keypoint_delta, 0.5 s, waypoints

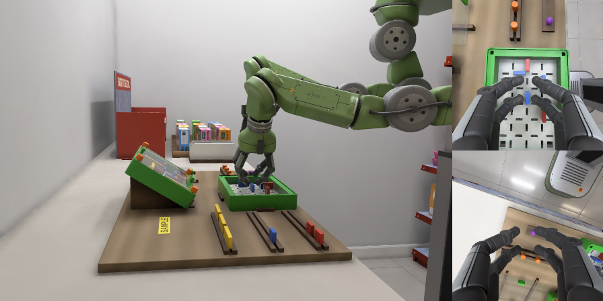R 99 162 1223, 0 100 0, 48 0 -88, 23, tips 18 -20 147, 18 19 146, -18 19 147, -18 -19 147. L 72 211 963, -6 91 41, 99 0 14, 12, tips 18 14 146, 18 -14 146, -18 -14 146, -18 14 147. Base. Camera 277, 0 15 99, 100 -2 0

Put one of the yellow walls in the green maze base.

R500500500498500504502500496t500500500i500500500m500501499r500499499 L492483483504501500495501499t500502500i500498500m500499500r500501500 B500500500
